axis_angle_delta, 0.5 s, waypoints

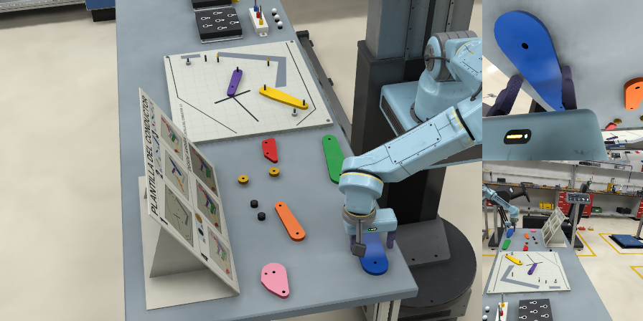R 430 -348 15, 1 0 -100, -8 -100 0, 68. Base. Camera 1344 -707 1061, -76 10 -64, 17 98 -5

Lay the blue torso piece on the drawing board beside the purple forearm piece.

position: 0.0 0.0 -0.2; gripper: 2.8
